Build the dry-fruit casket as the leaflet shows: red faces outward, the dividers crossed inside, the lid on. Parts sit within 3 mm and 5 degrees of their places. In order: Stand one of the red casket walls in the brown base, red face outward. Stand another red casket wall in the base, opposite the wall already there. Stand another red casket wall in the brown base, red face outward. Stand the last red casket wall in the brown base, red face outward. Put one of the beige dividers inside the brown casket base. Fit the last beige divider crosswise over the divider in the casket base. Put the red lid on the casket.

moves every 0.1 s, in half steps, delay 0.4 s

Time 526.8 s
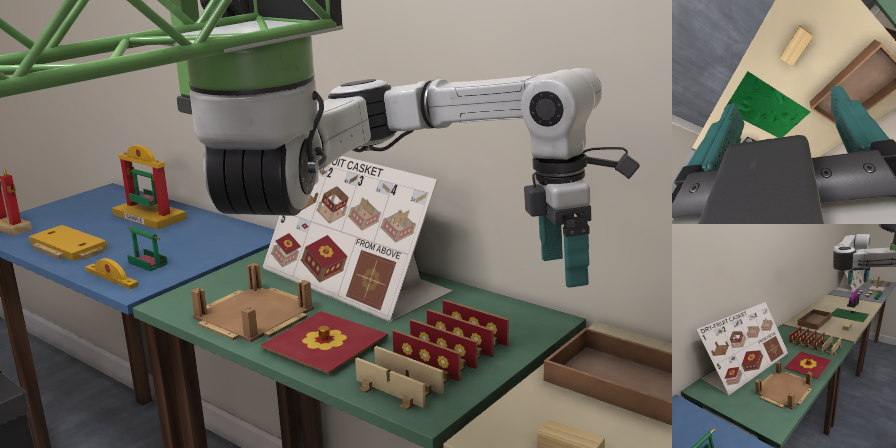C520 R568623525506600495492505600094e503576581

hold
B500504500
B500515500
B500528500
B500538500
B500544500
B500546500
B500544500
B500536500
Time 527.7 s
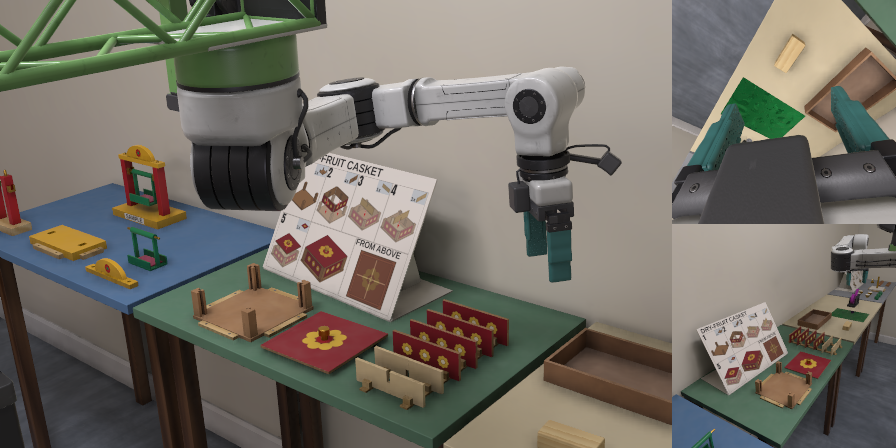C520 R562623532506600495492505600094e498576586

B500524500
B500511501
hold
hold
hold
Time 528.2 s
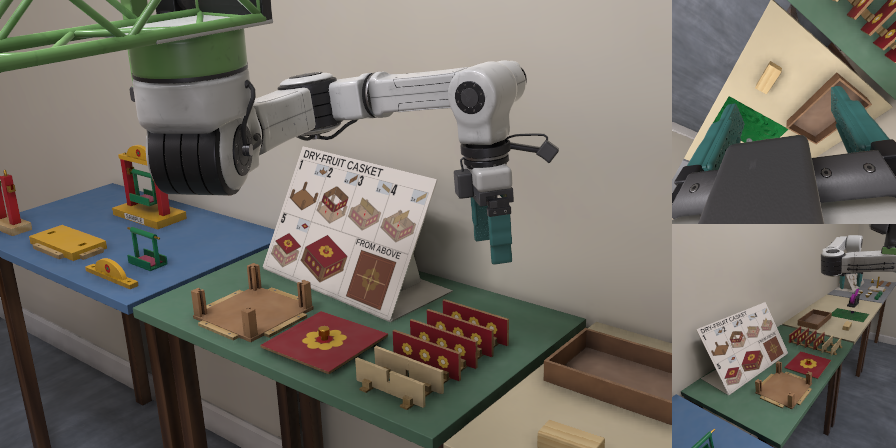C520 R546623548506600495492505600094e482576603

hold
R500496500
R500484500e500486500
R500468500e500468500
R499454498e500456500
R499446498e500452500
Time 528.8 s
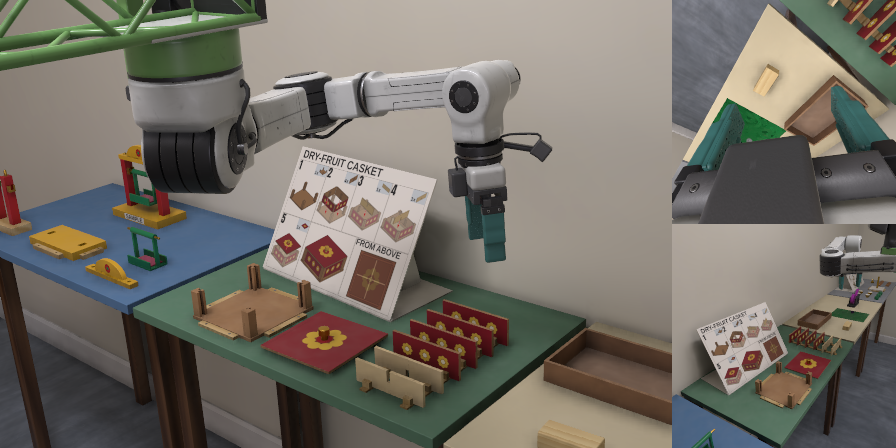C520 R545623549506600495492505600094e480576605

R500446500e500450500
R500450500e500452500
R500454500e500454500
R500462500e500458500
R500476500e497468500
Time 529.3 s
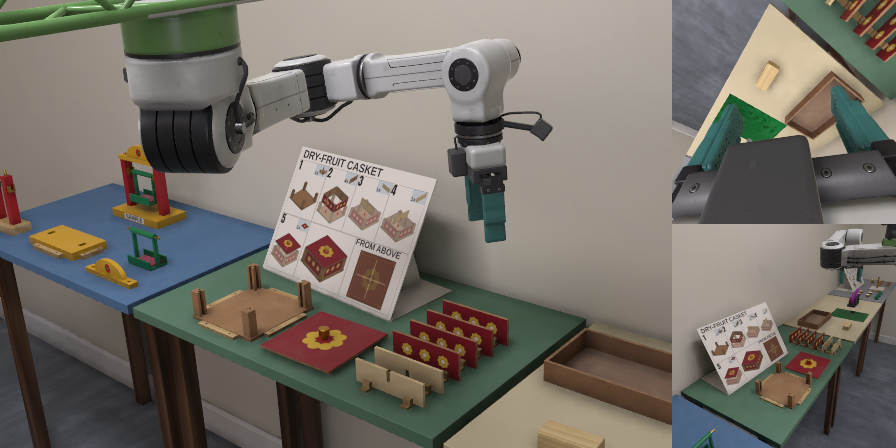C520 R545614549506600495492505600094e480568605

hold
hold
hold
hold
hold
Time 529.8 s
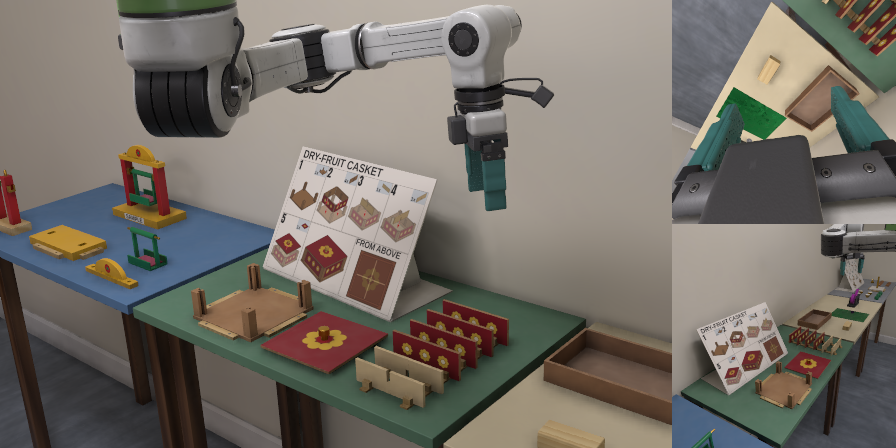C520 R545603549506600495492505600094e480556605

R509512508502492499460
R520528517500484497460
R533546529500470494460
R543558540502460493500
R545562543503452492500
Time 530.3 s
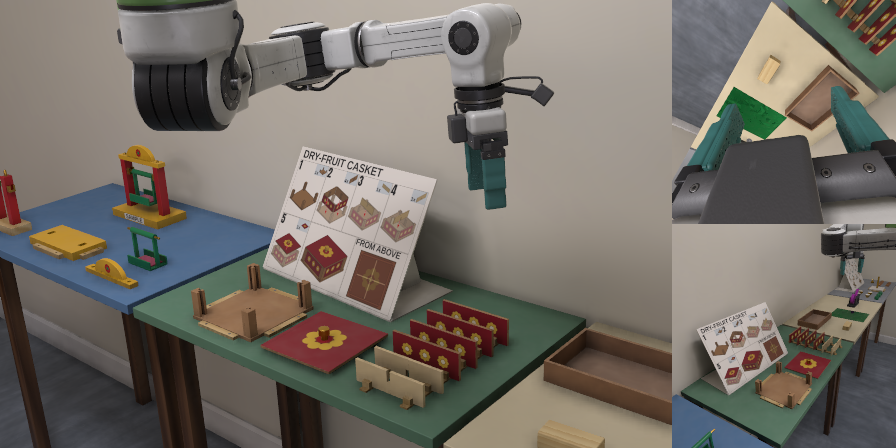C520 R546603549506600495492505600094e480556605

R540562542506450492460
R535558541506450492460
R530558540506450492460
R527556540506448492460e505524493
R521554540508448493500
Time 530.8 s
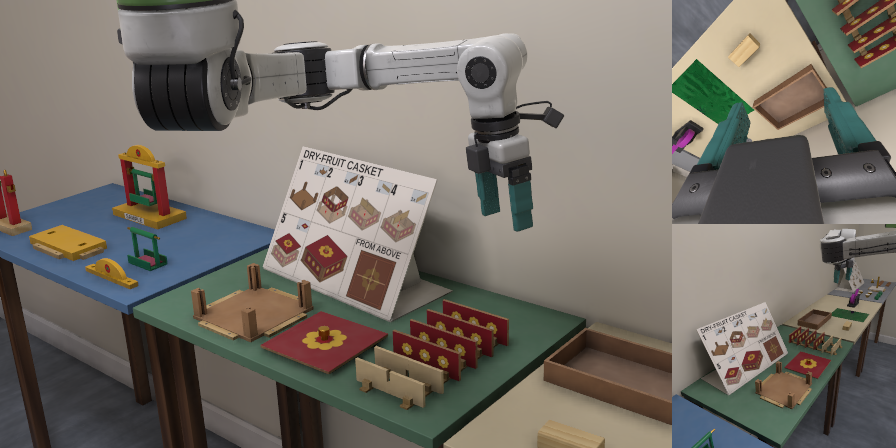C520 R555617559512599500460505591075e480563604

R516552539509450495500
R511552540509450495500
R506554540509450495500
R497552540510450496500
R486550539509450498500
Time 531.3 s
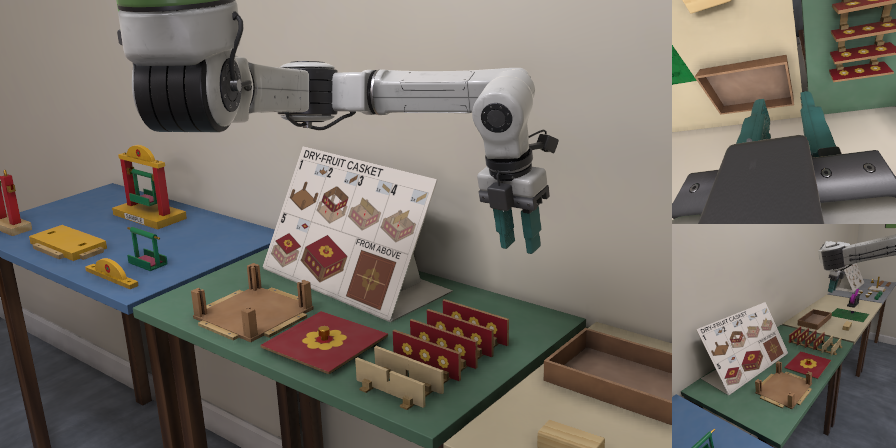C520 R562633569515598512423504563030e481571602

R476548539510450499500
R463546537510450499500
R454540532510450499500
R444532527510448502500e479520500
R436526524508450503500e477518501
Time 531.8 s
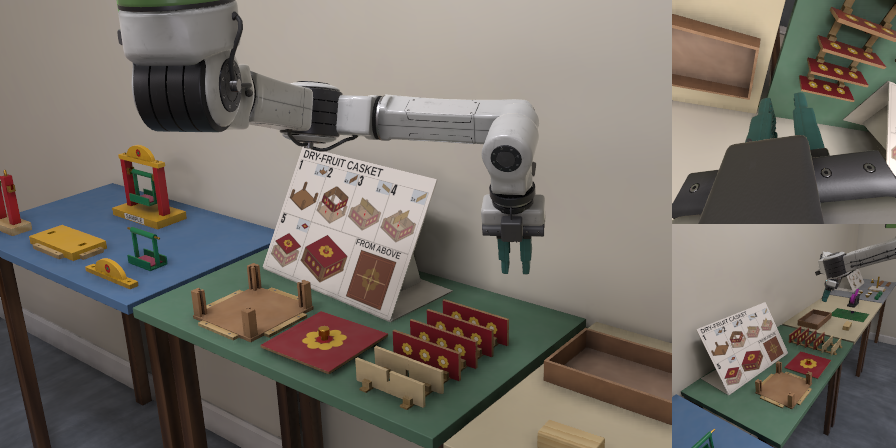C520 R562647580509596526403503522022e482579599

R430522524508450503500e470520502
R427522523508450503500
R425528523508450506500
R423532524508450506500
R421538529508450506500
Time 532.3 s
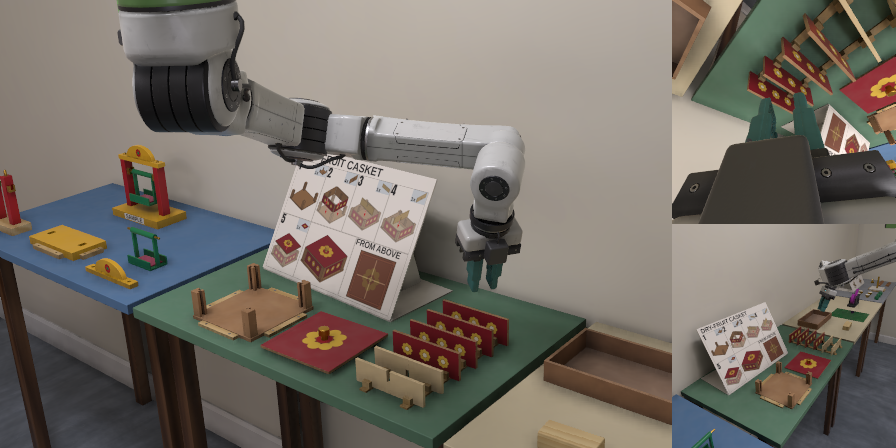C520 R548656588493594535403501476022e477586599

R427544532505454506500
R446544529504466505500
R469538525503480503500
R486522515
hold
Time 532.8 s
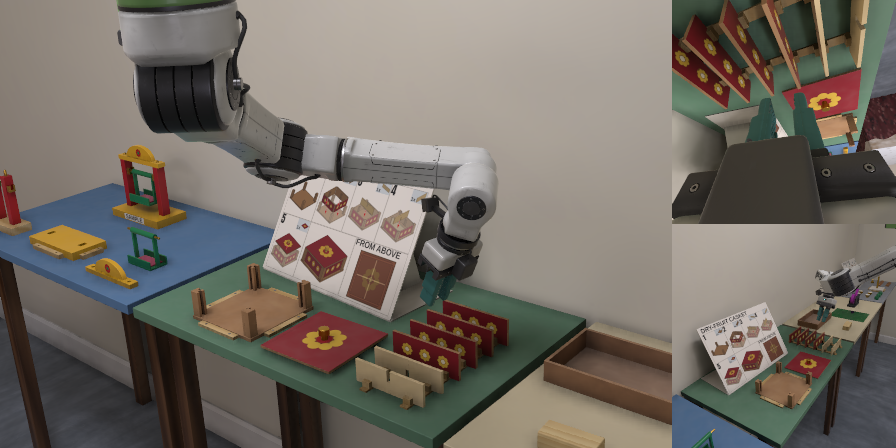C520 R527665595473590533423501436022e467593598

R500500500500500500500
hold
hold
hold
R497520503
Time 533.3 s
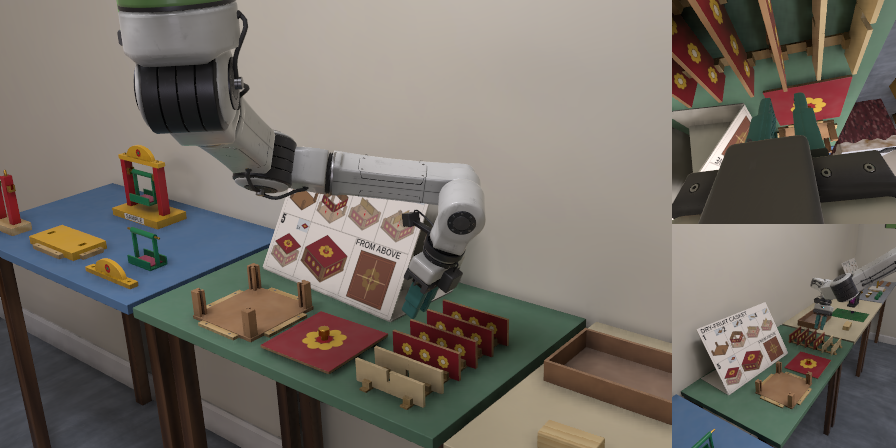C520 R521671599467589531432500426022e462598597

R495544507
R494558508
R492560509
R489556509
R489544509500500500478e502510493
R494526505
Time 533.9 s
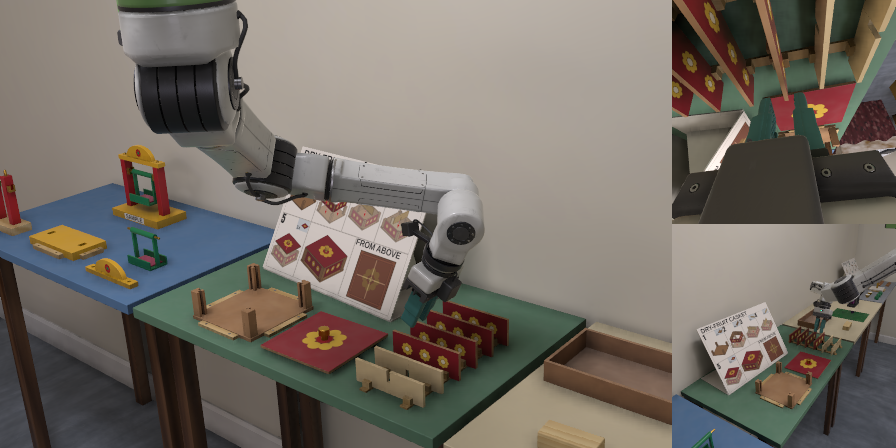C520 R521678600467589530432500426022e462599595

R498510501
hold
hold
hold
hold
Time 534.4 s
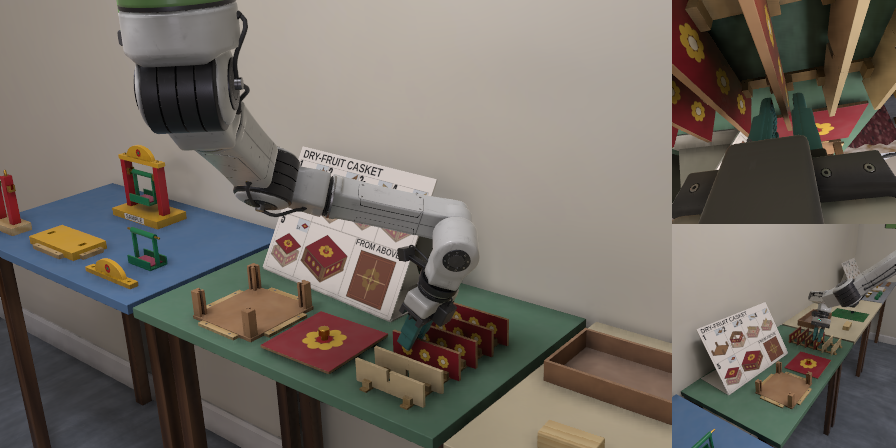C520 R519689602467589530433500426015e462603593

hold
R500482500
R498460501
R494436502
R485424507
R460426521
R432438538
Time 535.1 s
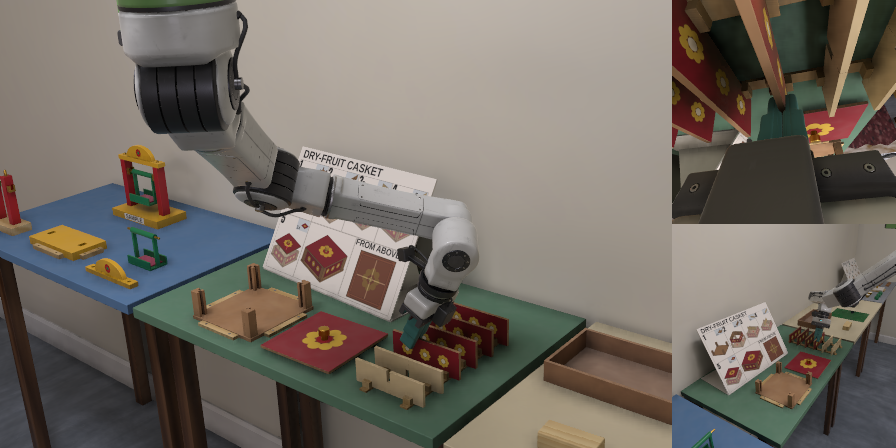C520 R519688602467589531432500426005e462603593

R412462548
R404484551
R401496554e407472506
R401500554
R401500554
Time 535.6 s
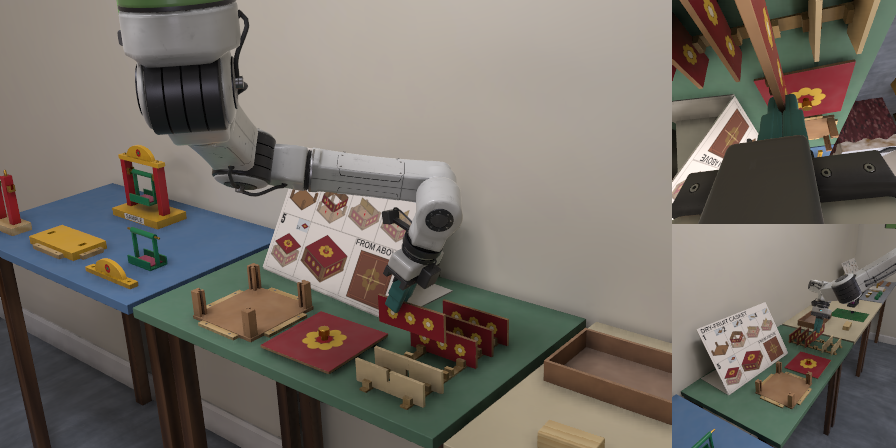C520 R511670607467589531432500426005e451595599

R401500554
R401498554
R401498554
R401500554
R401498554
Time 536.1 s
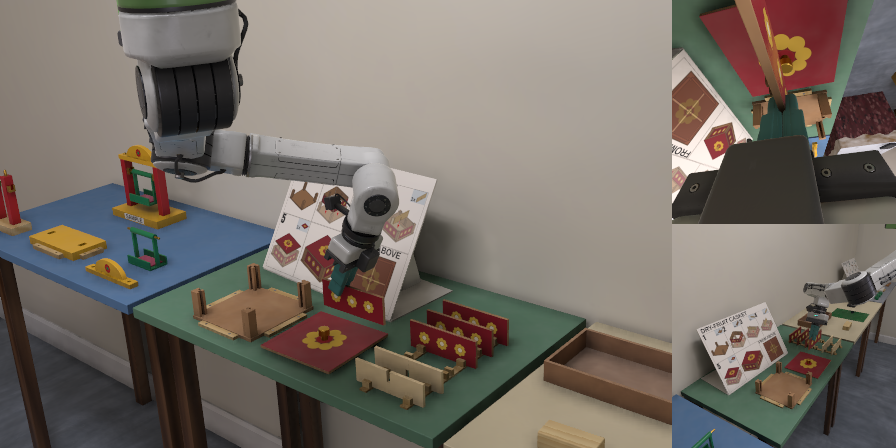C520 R485669621467589530432500426005e426588600

R403498553
R401498554
R401500554e452474478
R401500554
R404502551
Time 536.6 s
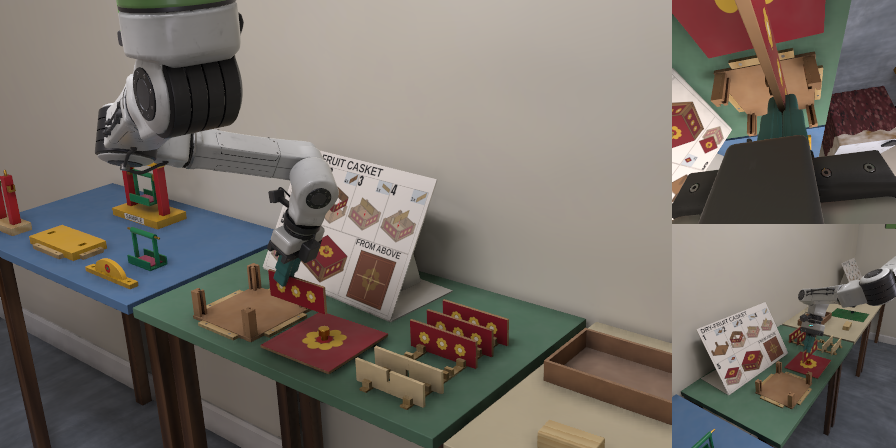C520 R459669635467589530432500426005e406582595

R410504549
R431512539
R454518524
R478514511
R493504504
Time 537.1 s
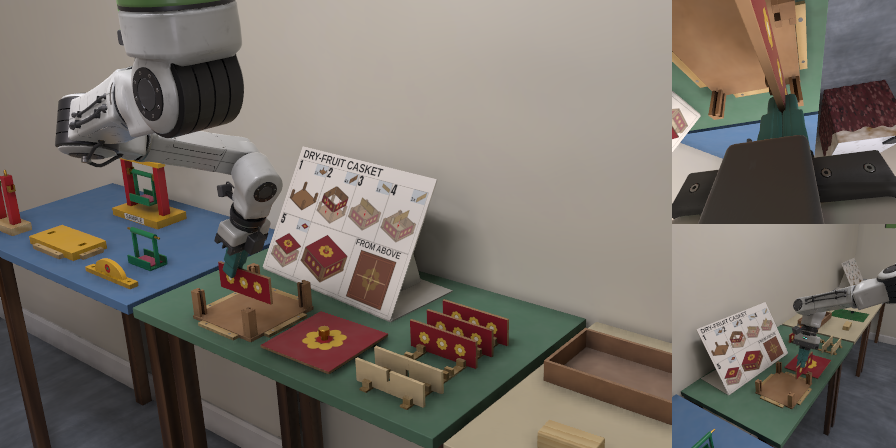C520 R432669649467589530433500426005e393576588

hold
hold
hold
hold
R502498499
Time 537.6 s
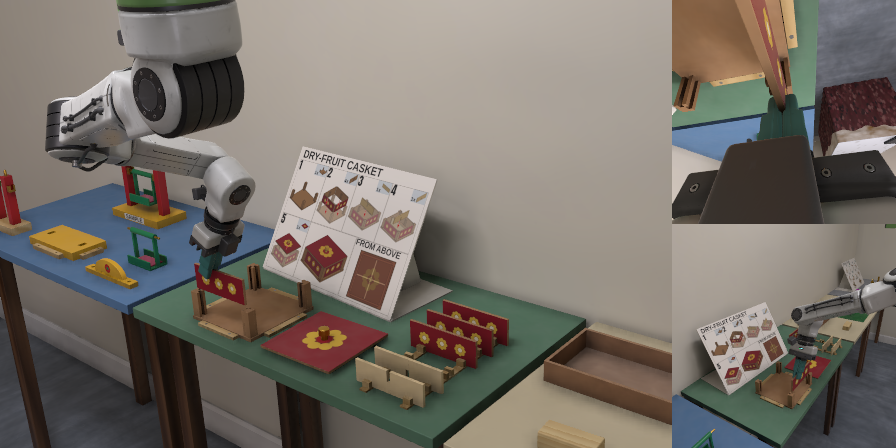C520 R421672655467589530432500426005e391577586

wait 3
R500500500
R500504500
R500506500
R500508500
R500510500
R502512499
R502510499
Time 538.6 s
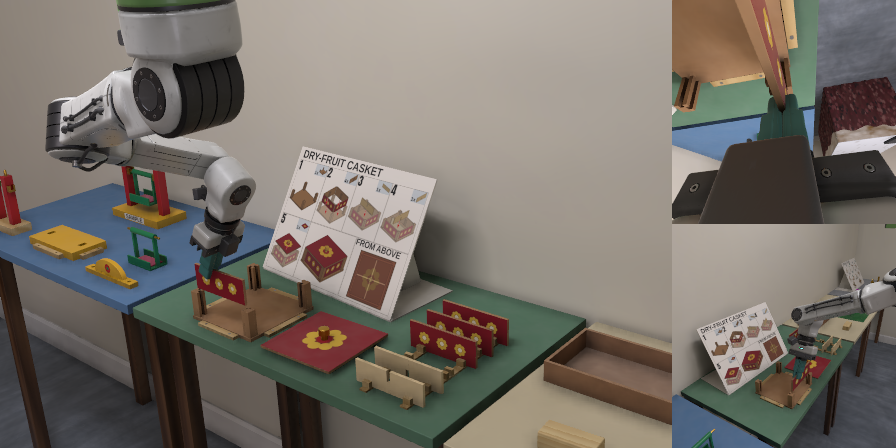C520 R421672655467589530433500426005e391578586

R500510500
R500508500
hold
hold
hold
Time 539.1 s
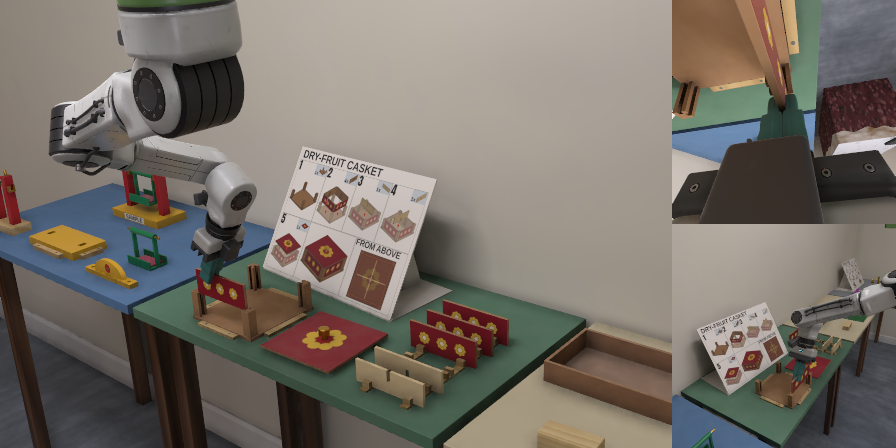C520 R422675655467589530432500426005e392579586

R500514500
R500532500
R499542498
R499540498
R502534499
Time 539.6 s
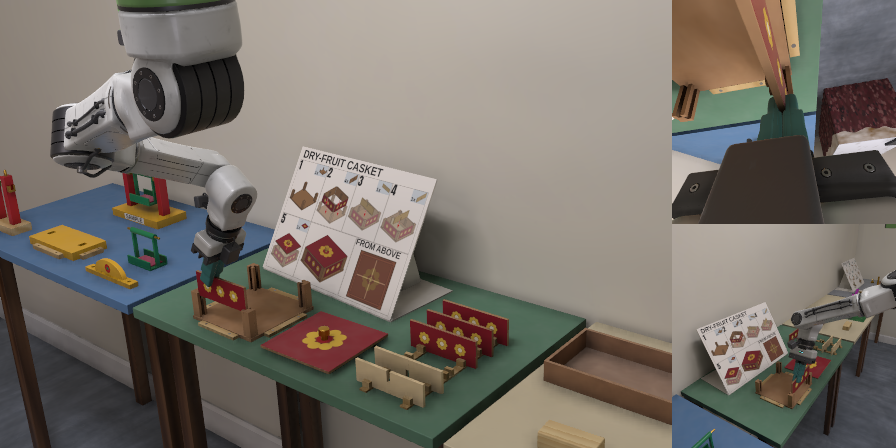C520 R422676655467589530432500426005e392580586

R502528499500500500517
R500516500
hold
R500500500
hold
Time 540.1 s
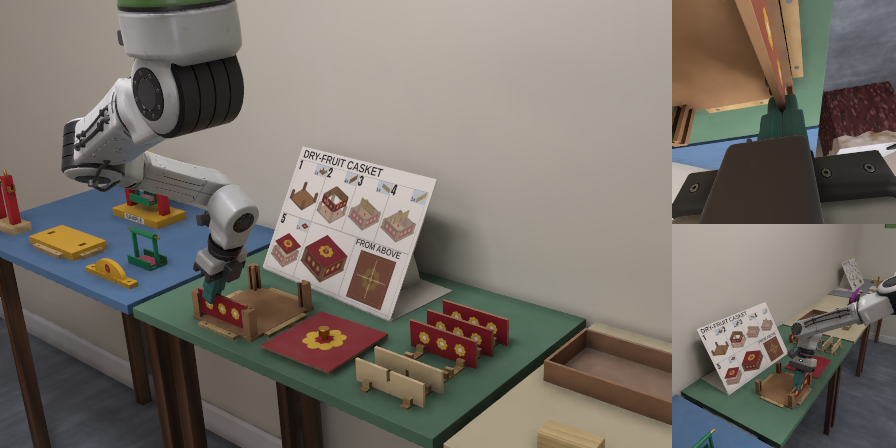C520 R422686655467589530432500426005e396586586

hold
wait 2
R503482497
R509462492
R528444484499500498500e484464506
R550440475496500495500e491464511
